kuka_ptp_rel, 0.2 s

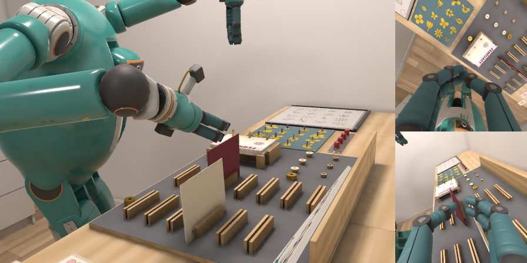R joints -21 66 32 104 130 -62 42, 364 -430 192, 57 70 -42, 64 -71 -31, 14, tips 0 -16 145, 12 15 147, -12 15 147. L joints 113 31 -66 74 -77 104 -21, 468 -18 336, 0 0 -100, -1 -100 0, 0, tips 0 5 145, 12 -3 146, -12 -3 146. Torso joints 479. Base. Camera 312 -1148 375, 3 96 -26, 100 -4 -5

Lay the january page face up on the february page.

R: PTP_REL {A1 -1.00, A2 1.89, A3 3.49, A4 -7.59, A5 -0.83, A6 -9.97, A7 -11.85}
L: PTP_REL {A1 -0.21, A2 -0.09, A3 -0.08, A4 -0.11, A5 -0.03, A6 -0.09, A7 -0.11}
